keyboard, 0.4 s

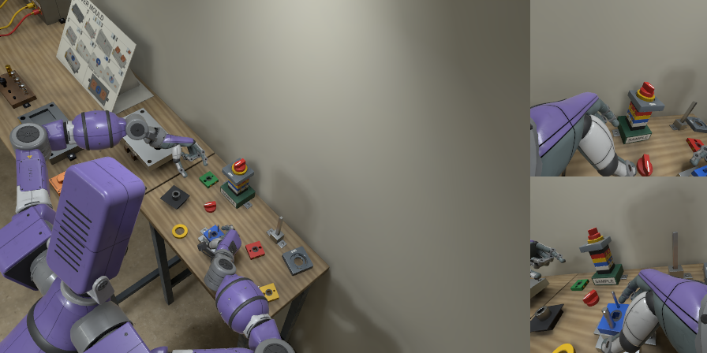R -38 1262 715, -50 67 56, 75 0 66, 42, tips 15 8 124, 15 85 125, 6 44 74, -10 40 66. L -115 1189 917, 46 71 -54, -76 0 -65, 42, tips 16 -7 125, 15 -86 126, 6 -44 74, -10 -40 66. Base. Camera 1310, 7 80 60, 100 -9 0

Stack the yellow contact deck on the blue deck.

R> d30 r38 s33 e2
